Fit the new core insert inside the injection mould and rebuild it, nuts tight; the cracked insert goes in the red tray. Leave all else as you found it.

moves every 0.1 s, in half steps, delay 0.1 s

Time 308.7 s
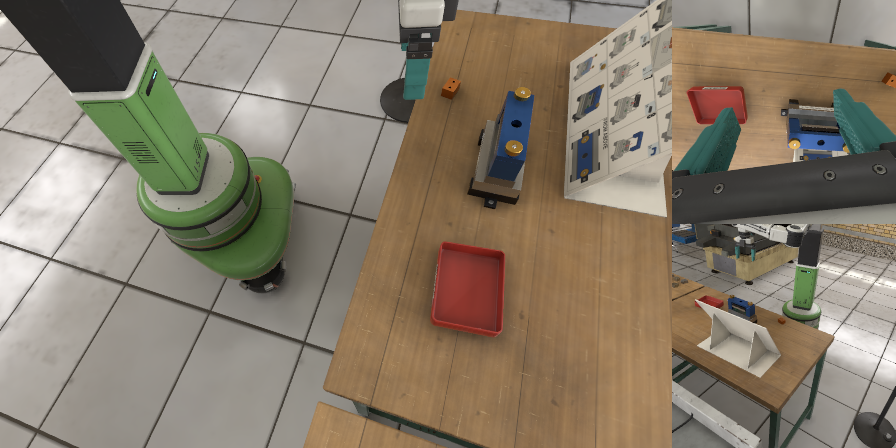C560 R525605375500600500505500600094e550556453

hold
B501500495
B502500483
B503500468
B505500454
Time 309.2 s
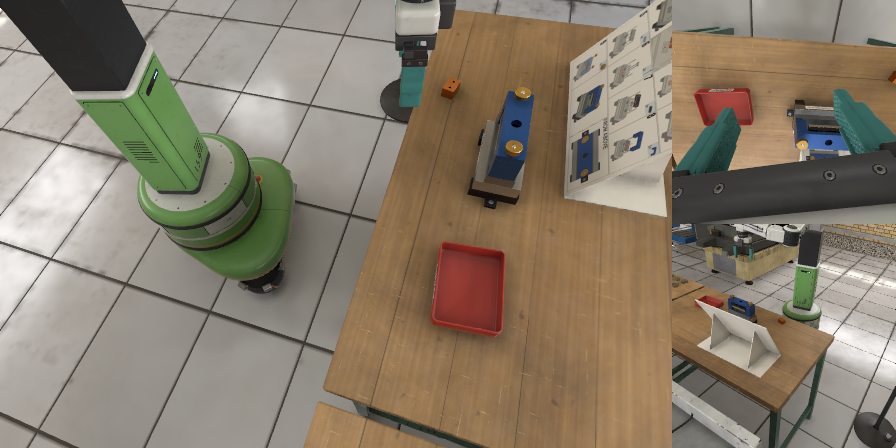C560 R522605367500600500510500599094e551556444

B507500442
R500500500 B508499435
B508499433
B507500434
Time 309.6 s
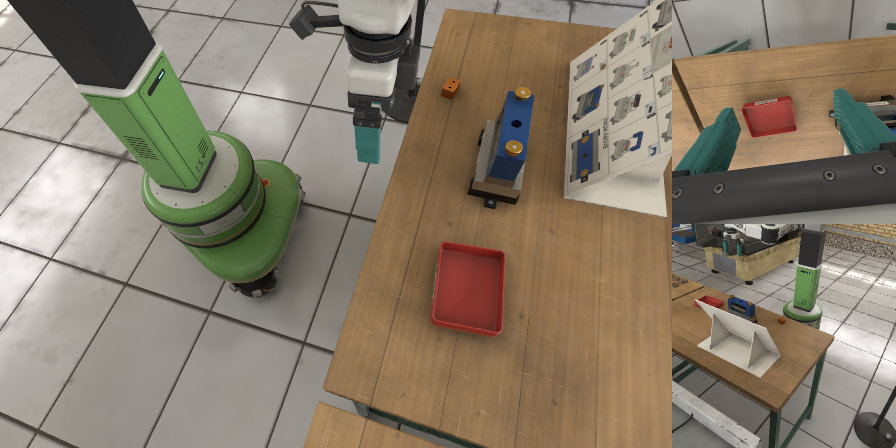C560 R506605341500600500529500596094e548556411

B506500441
B505500452
B504500465
B502500482
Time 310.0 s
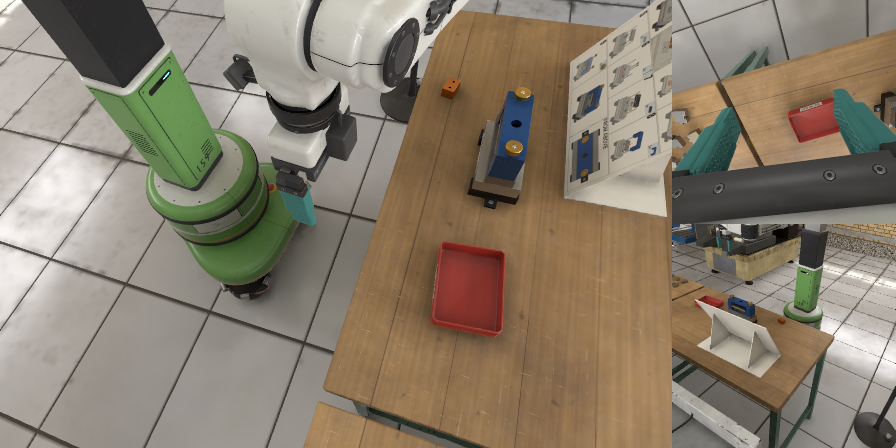C560 R490605323500600500542500591094e542556386

hold
hold
hold
hold
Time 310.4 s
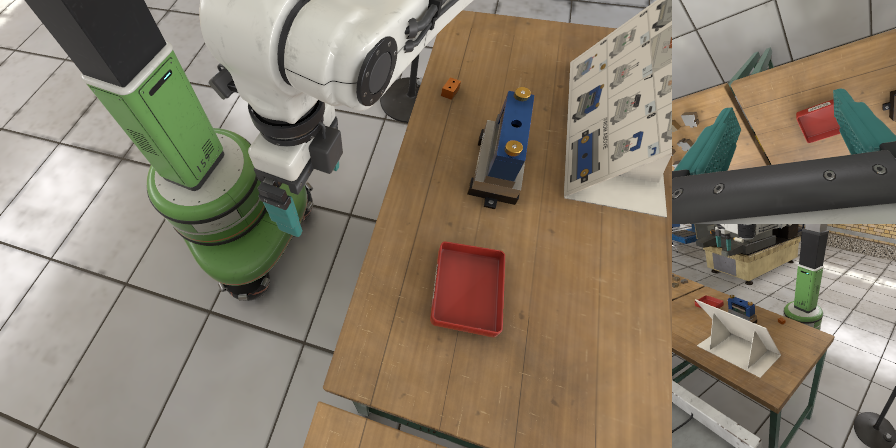C560 R489605322500600500543500590094e542556384

R536510530500532500460 B500500500
R571520559500562500460
R593526578500578500460e530512621
R593526578500582500500e522504623
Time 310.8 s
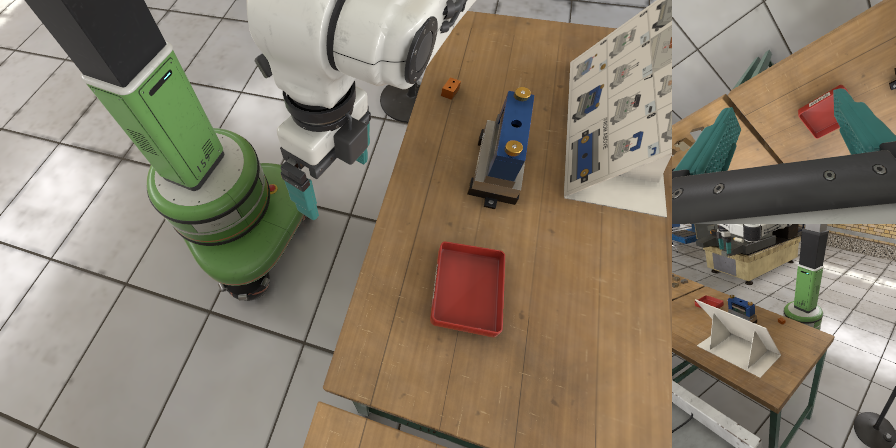C560 R501609331500600500572500569085e546558400

R594528579501584498465e513504622
R594528579501586498500e506504622
R594526579500586500500e496502618
R596526577500584500500e489502614
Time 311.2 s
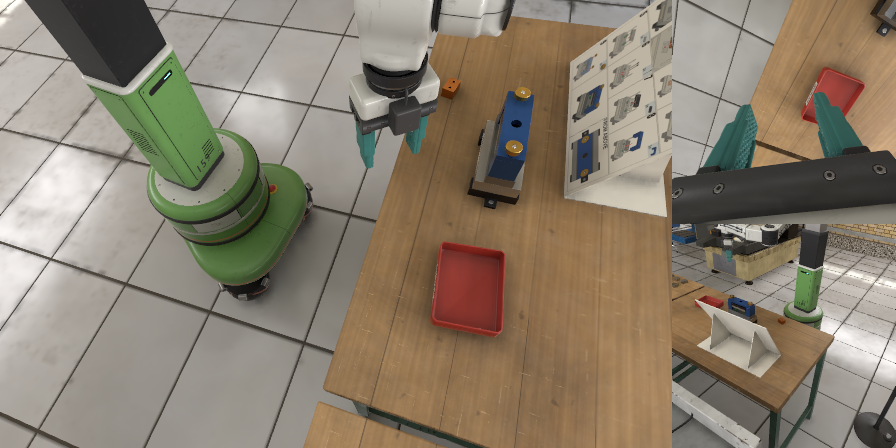C560 R520614348500600500599500515050e548559426

R596526577501584498500e484500604
R594528579501586498500e479498596
R594526579501586498500e476496589
R594526579500584500500e474500578
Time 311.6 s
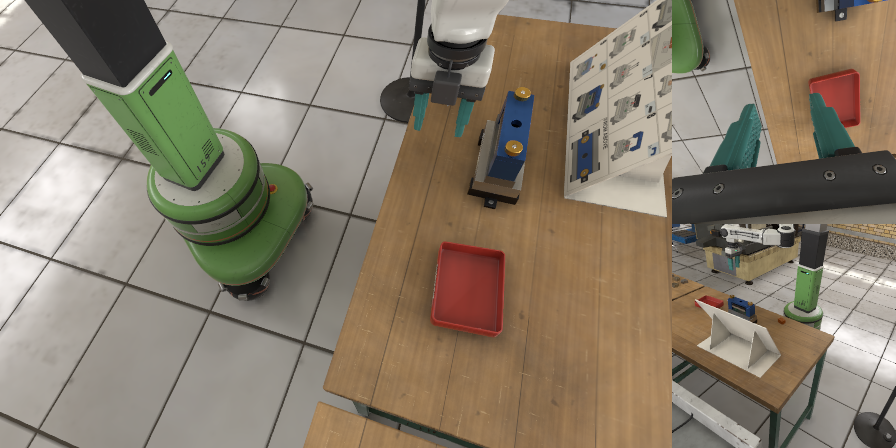C560 R540620364500600500590500456050e544559446

R593526578500584500500e472510570
R591526577501582498500
R591526577501582498500
R594526576501584498500
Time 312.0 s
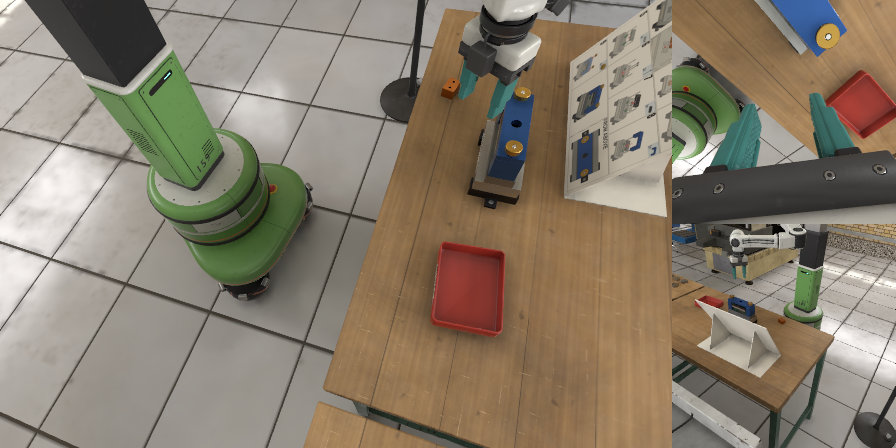C560 R560626380500600500550500414050e538560459

R594528576500586500500
R591528577500584500500e487498525
R584524570498576499500
R571520559499564497500
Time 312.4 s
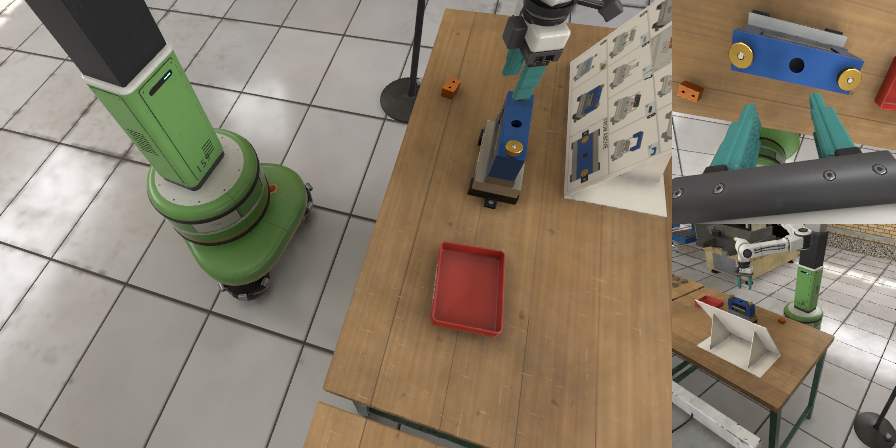C560 R579632395499600500494500400050e535561465

R553524543501550498500
R537526531501536498500
R521520516500520500500
R507508507
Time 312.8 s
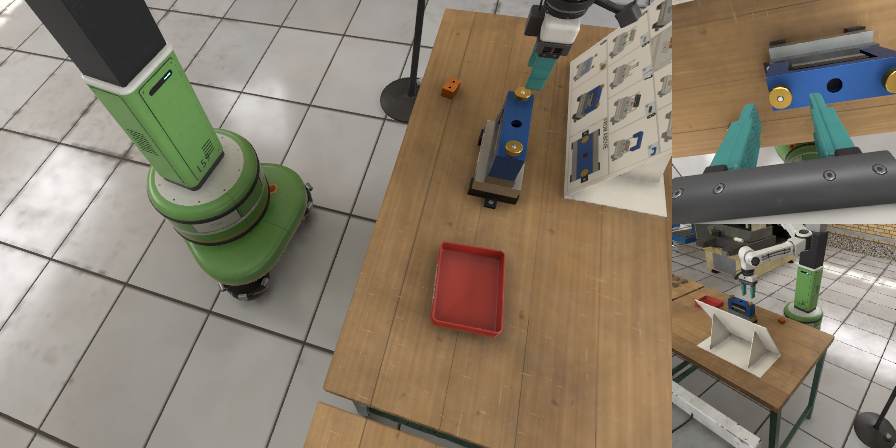C560 R587637402500600500468500405050e535563465

hold
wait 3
R498498499
hold
R500498500
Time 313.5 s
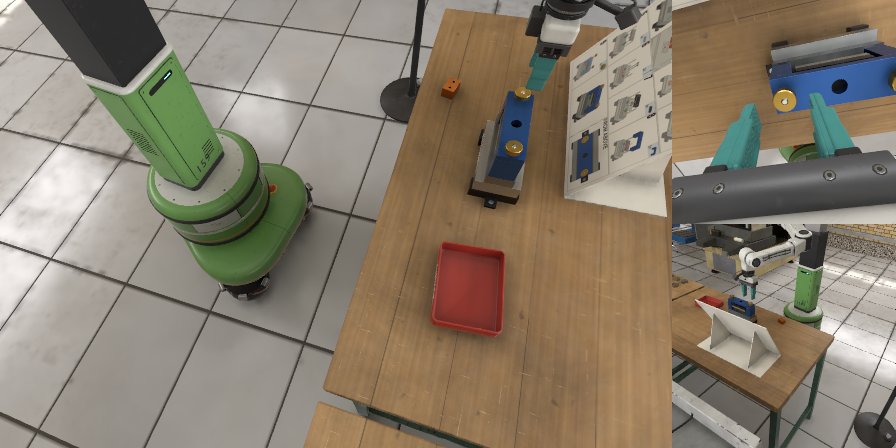C560 R587637402500600500467500405050e535563465

R500498500
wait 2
R493526503
R487554506
R488562504e493530500
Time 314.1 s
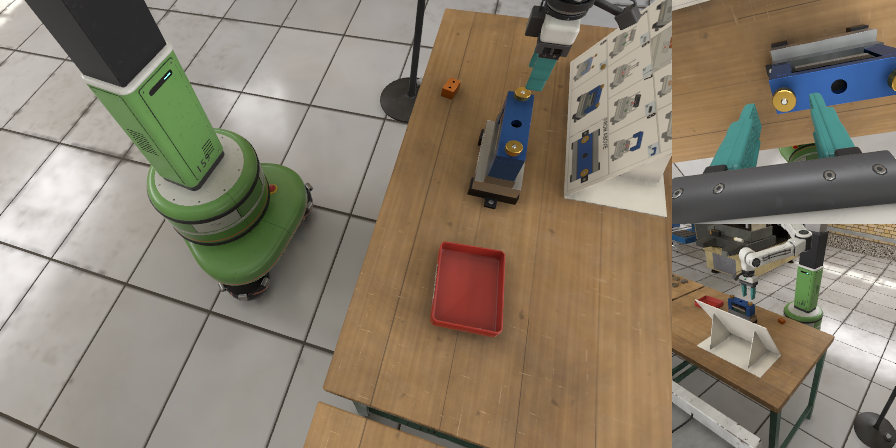C560 R586640403500600500467500405050e534566465

R494550501e498520496
R500530500
hold
hold
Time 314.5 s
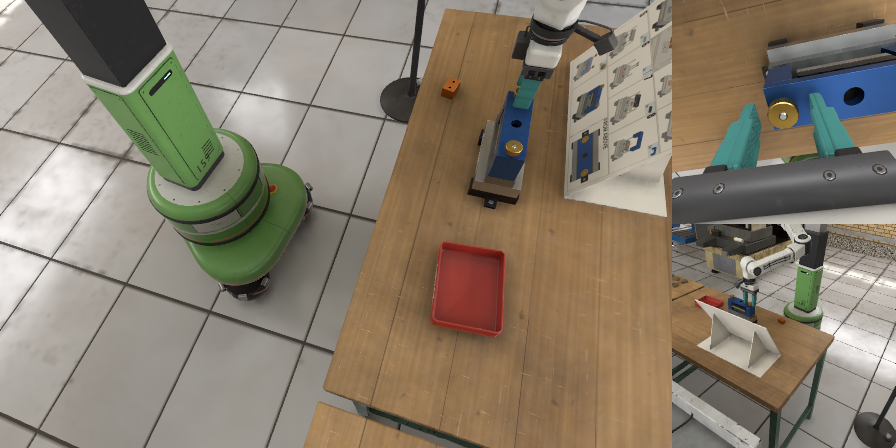C560 R586649403500600500468500405050e534569464

R499498502501500498460
R499498502500500500460
R500498500500500500460
hold
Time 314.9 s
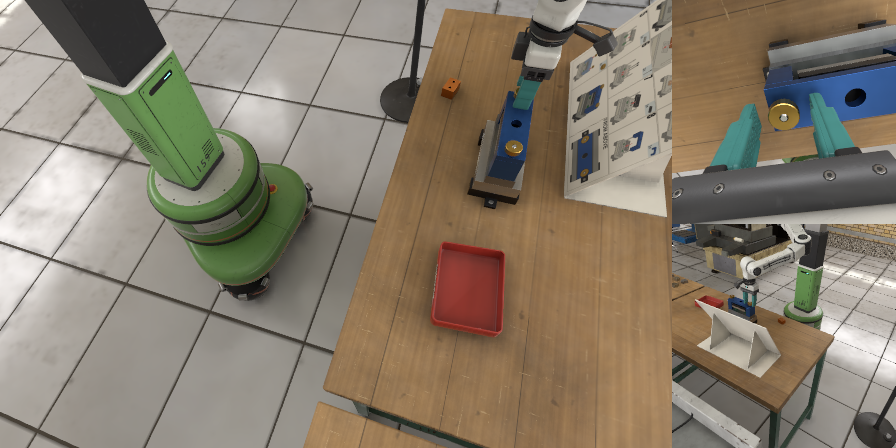C560 R586649403500600500468500405045e534569464

R498500499500500500460
hold
hold
hold
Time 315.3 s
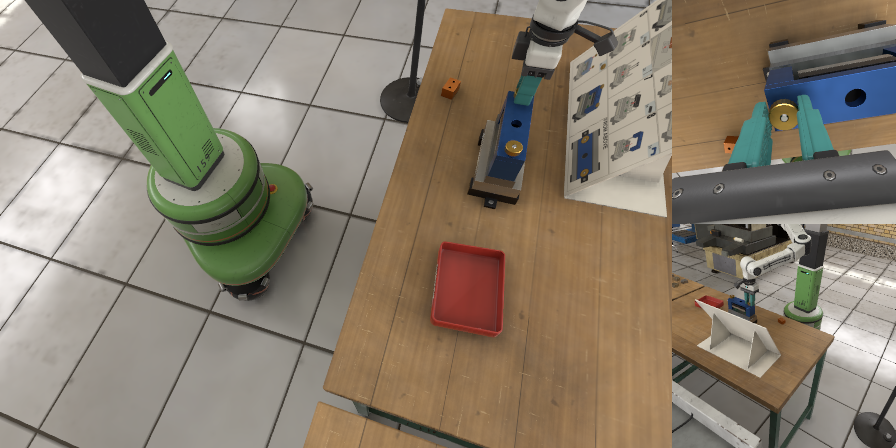C560 R586649403500600500468500405028e534569464

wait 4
R498500499498450499500
R498500499498400499500
R498500499498378499500e493514503
R497500498497376501500
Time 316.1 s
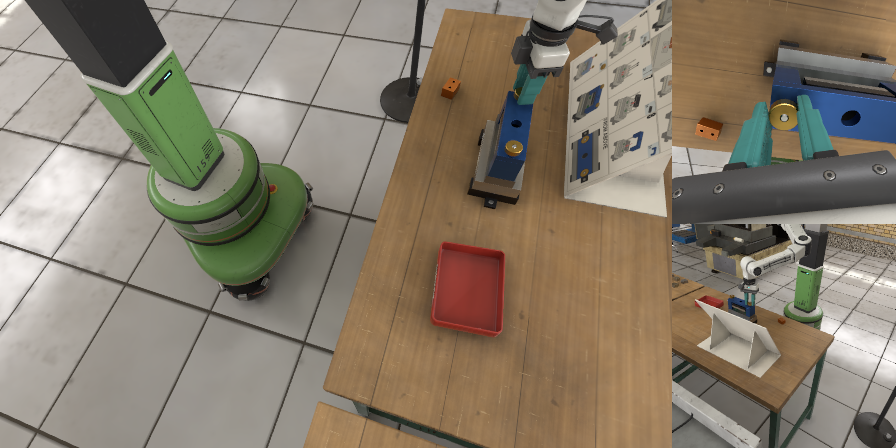C560 R586649404501600501522500402028e533571464

R497500498497374501500e498510499
R498500496497374501500
R498500496498374499500
R499500494498374499500e493520500
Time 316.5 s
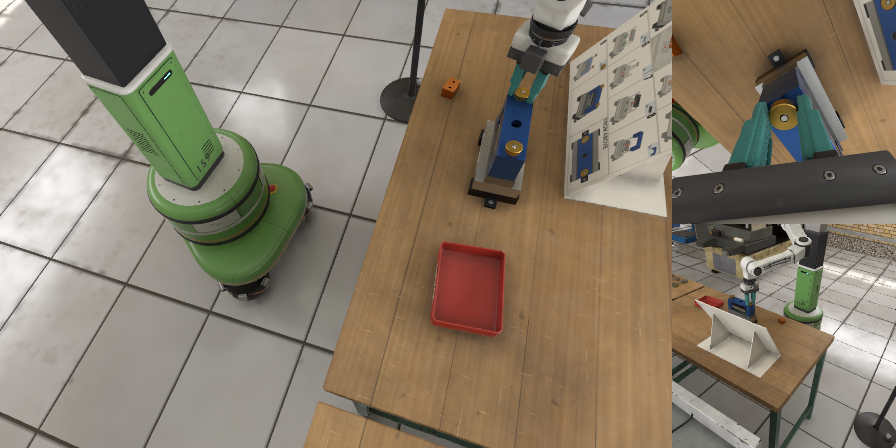C560 R585649404500600501590501456028e532574464

R500500496497374498500
R500500496497374498500e492520502
R502500494497374498500
R502500494499376497500e494518498
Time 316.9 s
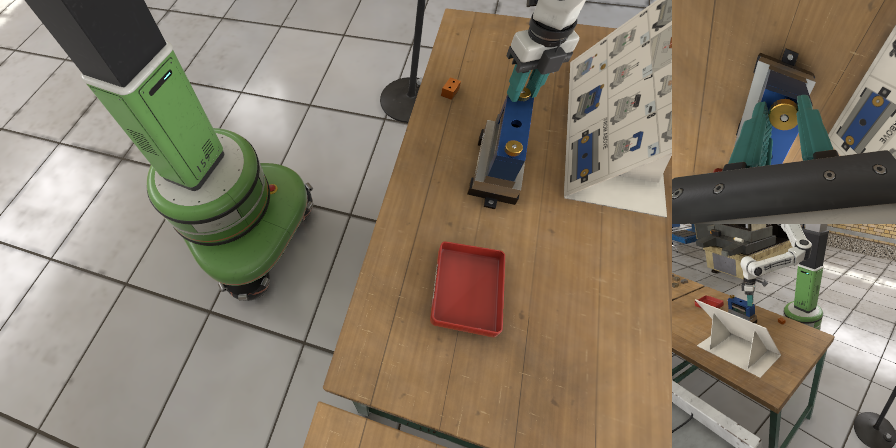C560 R585649404499600501591501542028e531578464

R503500495499376497500
R503500495499374497500e492522497
R505500496499374497500
R505500496499374497500e492520497
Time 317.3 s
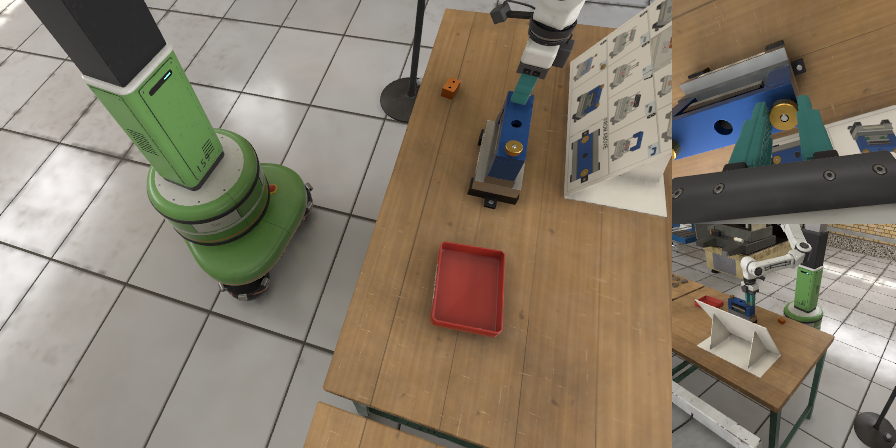C560 R585648404499600500524500597028e529582464

R505500496500374496500
R506500499500374496500
R506500499499374497500e493524493
R506500499499374497500
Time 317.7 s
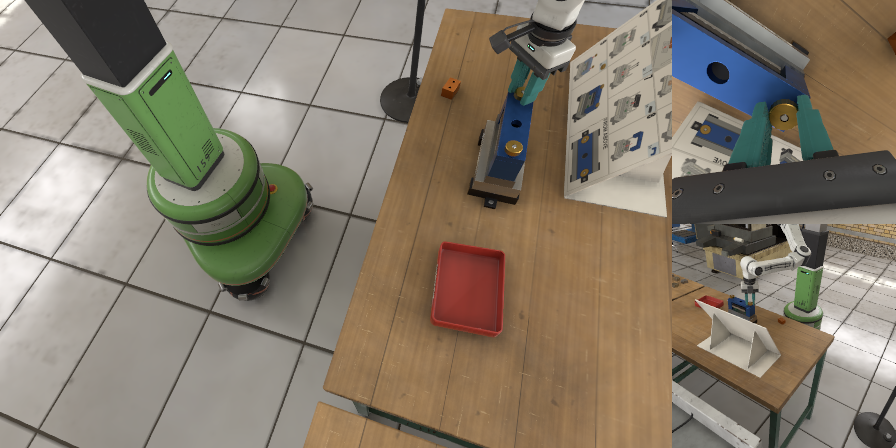C560 R585648403499600500440500580028e528587463

R504500500499374497500e491524492
R504500500499374497500
R503500502499374497500e489528491
R502500501499382497510
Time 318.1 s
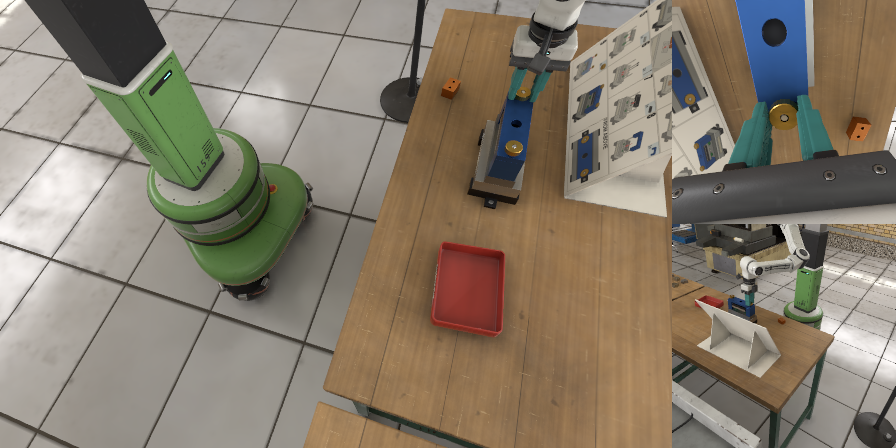C560 R585648403500600500400500503028e526592461

R502500501499424497508
hold
R501500503501494498500
hold
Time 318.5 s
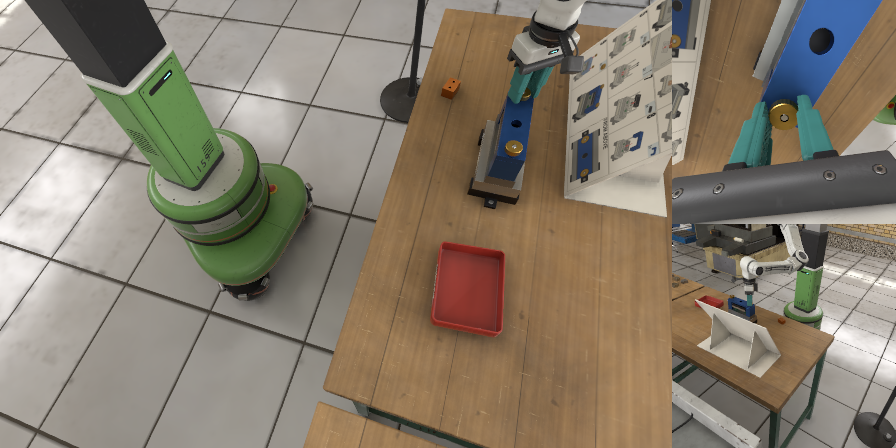C560 R585648403500600500405500469034e525595459

hold
R500498500498510499500
R500498500500550500500e505484508
R500498500500594500500
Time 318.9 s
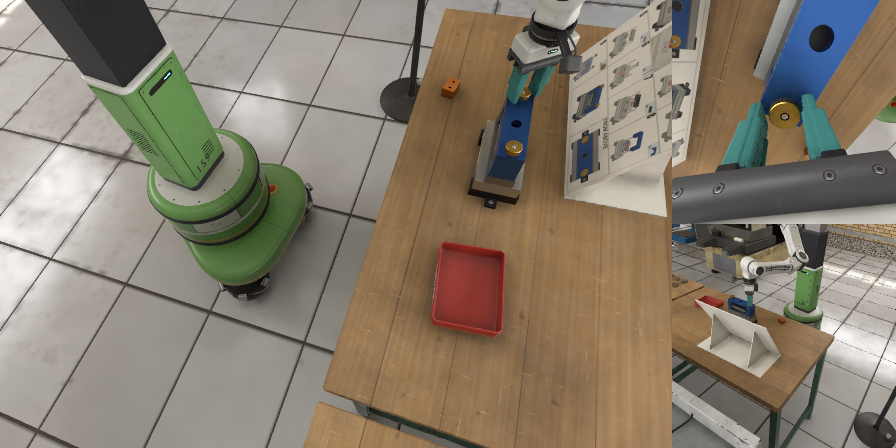C560 R585648403500600500401500483036e525594460

R498500499500618500500e511470512
R498500499500624500500
R500498500500624500500
R500500500502624501500e512472508
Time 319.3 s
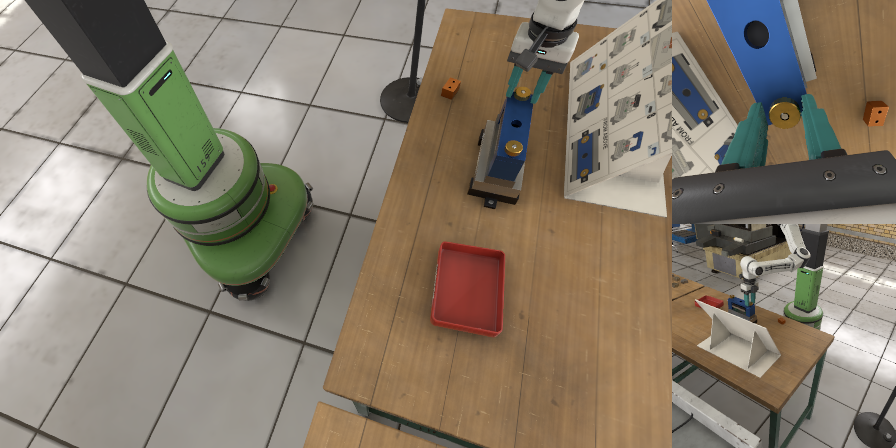C560 R585648403500600500423500564036e527588462

R500500500502624501500
R498498499500624500500e510472506
R498498499500624500500
R500500500500624500500
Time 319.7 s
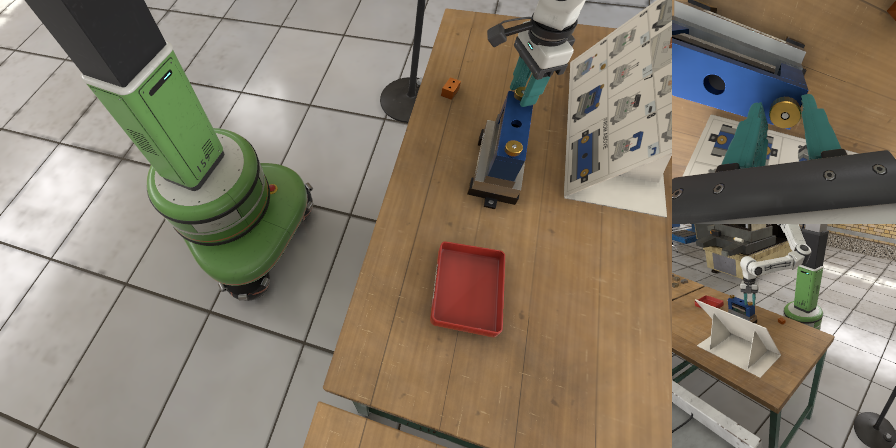C560 R585648403501600500501500600036e529583464

R500500500500624500500e510476504
R500500500500624500500
R500498500500624500500
R498498499500624500500e506480502
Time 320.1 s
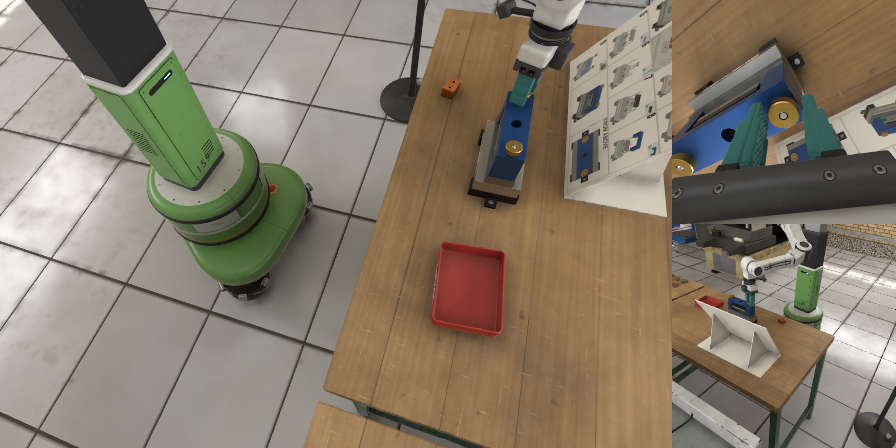C560 R585649403500600499579500562036e531579464

R500498500503624499500
R500498500501624498500
R500500500500624500500e506482502
R499500502500624500500
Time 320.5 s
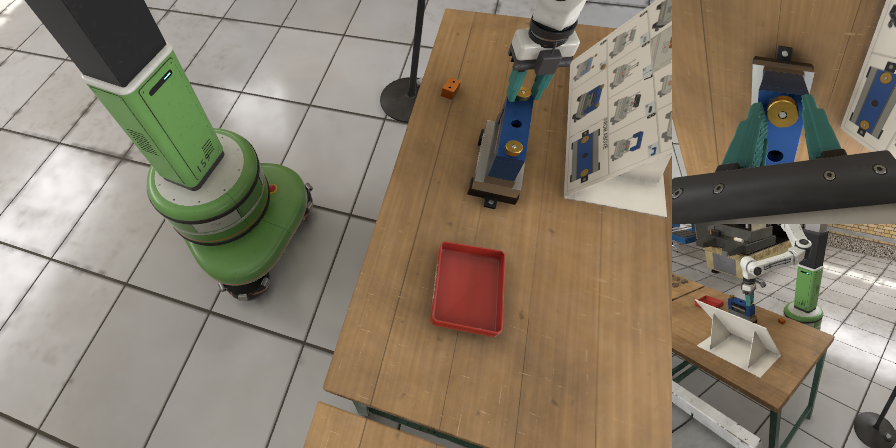C560 R585648403500600500597500478036e532575465

R500500500500624500500
R500498500500624500500e506482499
R500498500500624500500
R500500500501624498500
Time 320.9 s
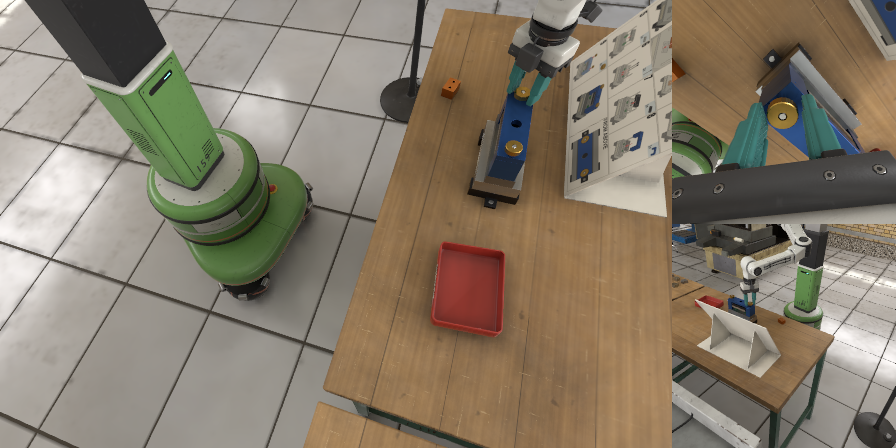C560 R585648403500600500544500410036e533571465

R500500500501624498500e506486499
R500498500500616500464
R500498500500576500500
hold
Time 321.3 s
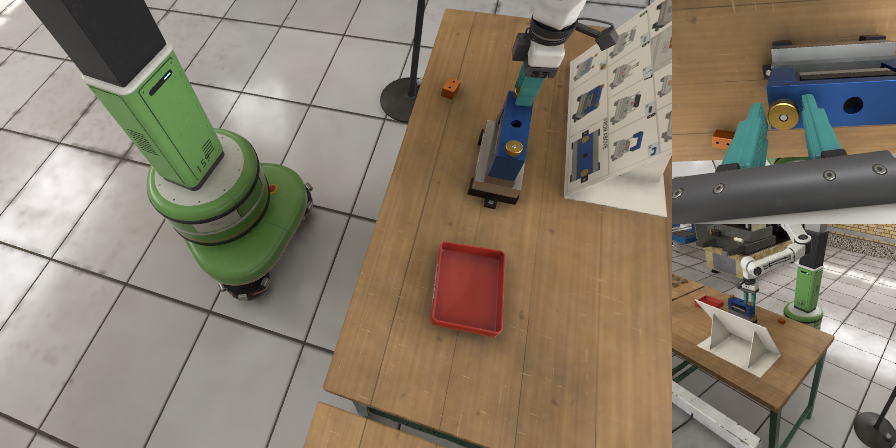C560 R586648403500600500470500405036e534569465

hold
hold
hold
hold
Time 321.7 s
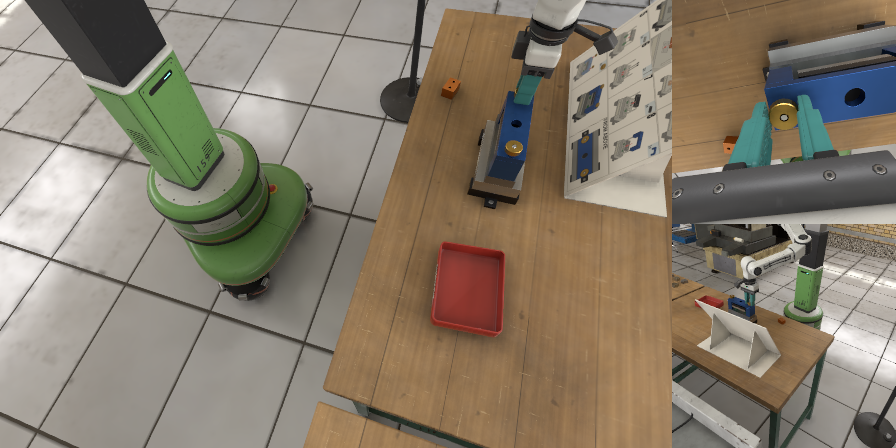C560 R586648403500600500468500405028e534569465

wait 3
R498500499500452500500
R498500499500402500500e497508501
R498500499500378500500
R498500499500376500500e498510499
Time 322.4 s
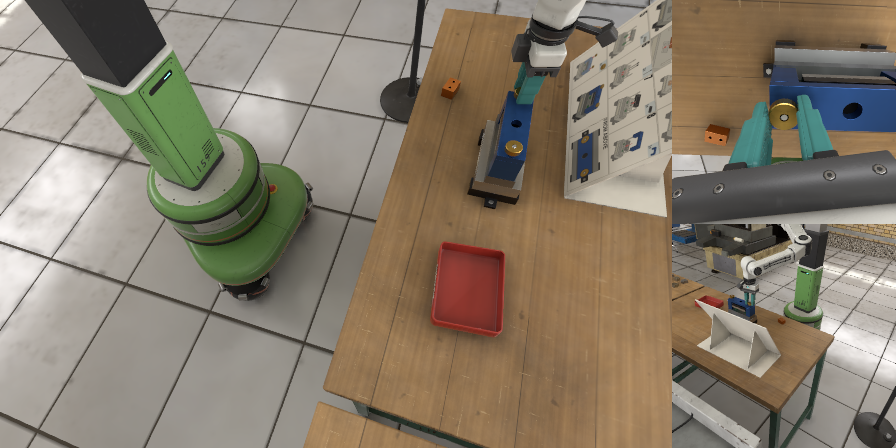C560 R586648404501600500511500401028e533571465

R499500497499374502500
R499500497498374499500e494514501
R499500497498374499500
R499500497498376499500e496514500
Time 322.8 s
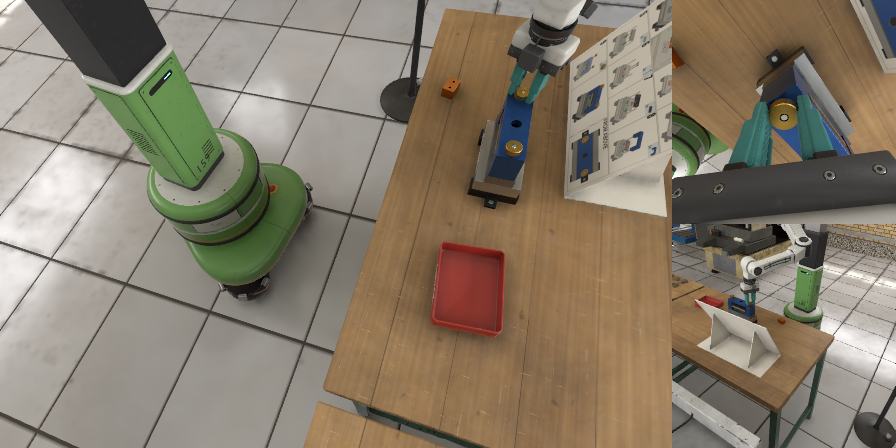C560 R585648404500600501584500446028e532574465

R500500496498376499500
R500500496498374499500e497514498
R500500496498374499500
R502500497498374499500
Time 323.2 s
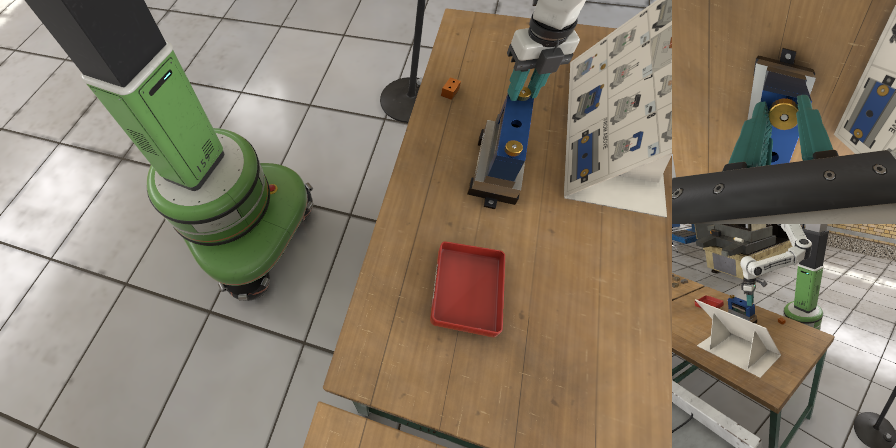C560 R585648404499600501595500532028e531576464

R502500497499376497500e492524497
R503500495499374497500
R503500495499374497500e491520499
R504500498499374497500
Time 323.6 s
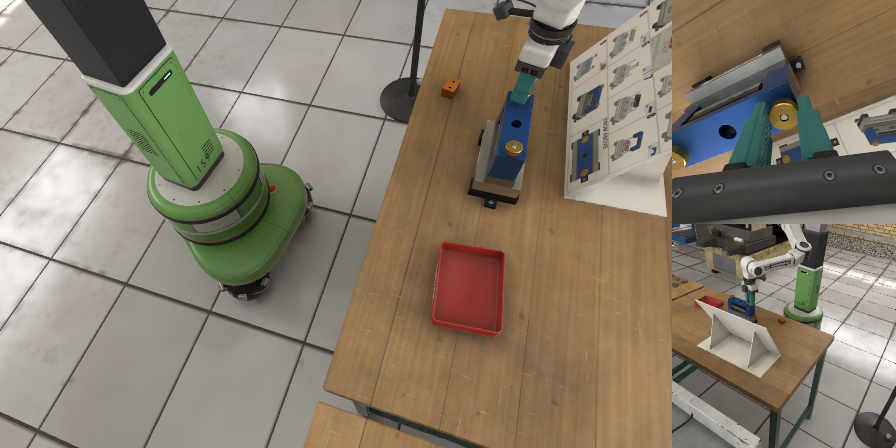C560 R585648404499600500534500594028e530581464

R504500498499376497500e493520496
R504500498499376497500
R504500498499374497500
R504500498499374497500e493524493
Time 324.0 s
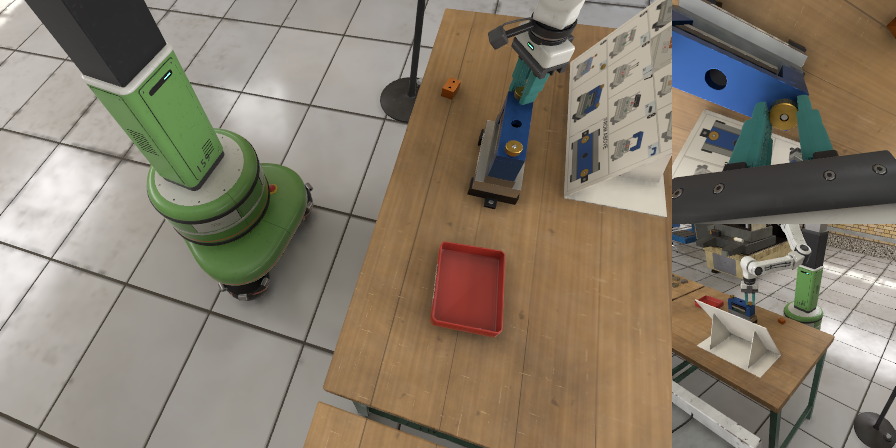C560 R585648403499600500449500586028e528587463

R503500499499374497500
R503500499499376497500
R502498501499374497500e489528491
R502498501498382499510
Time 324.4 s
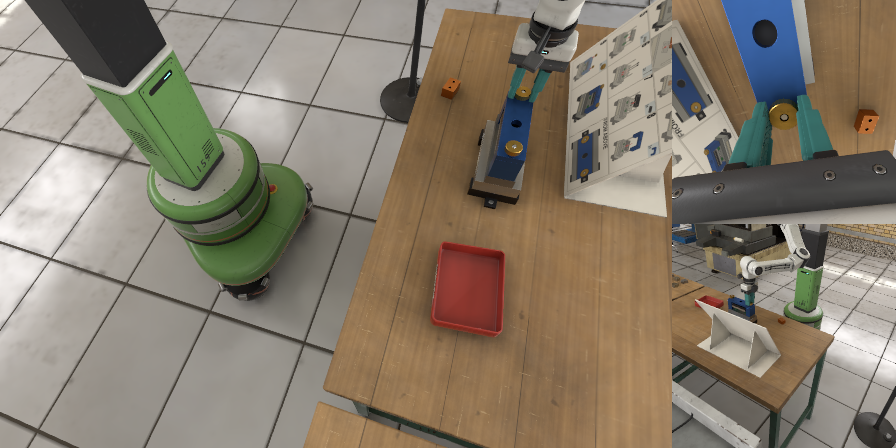C560 R585648403500600500401500514028e526592461

R502500501499424497508
hold
R500500500500496500500
R500498500500508500500
